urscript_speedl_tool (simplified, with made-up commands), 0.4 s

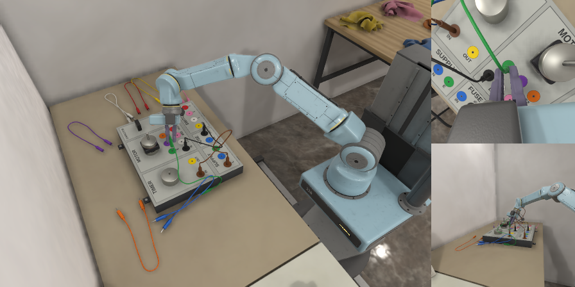R -166 816 759, -1 82 -58, -100 0 2, 10. Base. Camera 918, -1 74 67, 100 2 0

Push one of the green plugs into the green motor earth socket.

speedl(in_tool([-0.006, 0.002, 0.008, 0.00, 0.00, 0.00]), a=5)
rq_move(255)
set_base([0.000, 0.000, 0.000])
